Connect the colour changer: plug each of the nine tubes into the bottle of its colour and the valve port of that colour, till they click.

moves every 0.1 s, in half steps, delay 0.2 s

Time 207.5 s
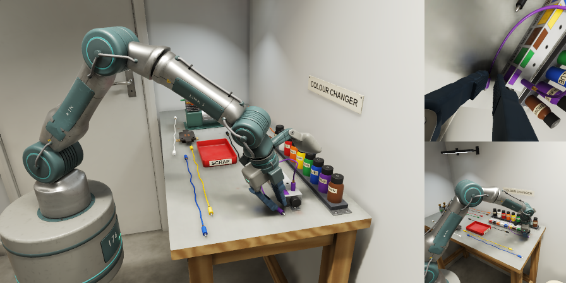C522 R540613422534593516584463539015e437510437

R491478501
R494470500
R497476501
hold
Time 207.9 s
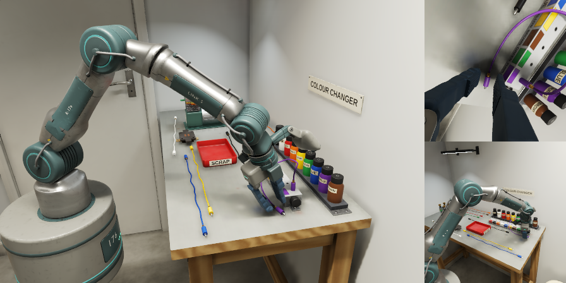C522 R539611422534593516584463539030e436509437

hold
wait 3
R498498499
R496498499
hold
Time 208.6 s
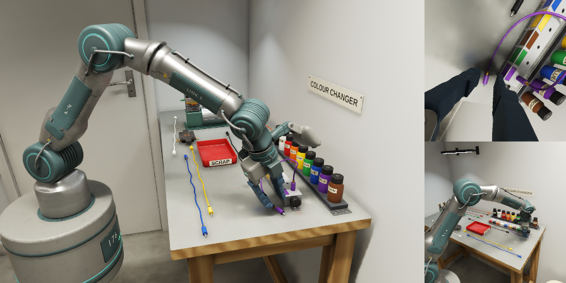C522 R539609422534593516584463539030e435508438

hold
hold
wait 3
R497510501501496498481
R497524501501494498500
